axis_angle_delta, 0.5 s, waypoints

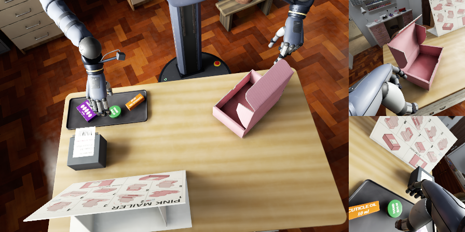R 430 -468 90, -1 0 -100, 95 -31 -1, 72, tips 15 4 125, 21 91 125, 4 92 125, -12 92 121, -28 92 108. L 465 182 138, -8 -37 -93, -98 21 0, 45, tips 15 -6 124, 15 -89 126, 7 -43 74, -10 -40 66, -21 -39 59. Camera 1003 -280 943, -45 4 -89, 28 95 -10

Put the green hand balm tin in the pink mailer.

right position: 0.2 -0.1 -3.7; rotation: -0.01 -0.01 -1.00 27.7; gripper: 6.1; thumb: 0.0 1.0 0.0; index: 0.0 -0.8 0.0; middle: 0.0 -0.6 0.0; ring: 0.0 -0.2 0.0; little: 0.0 -0.1 0.0
left position: 0.0 0.0 0.0; gripper: 1.5; thumb: 0.0 -2.0 0.0; index: 0.0 2.3 0.0; middle: 0.0 0.0 0.0; ring: 0.0 0.0 0.1; little: 0.0 0.0 0.0
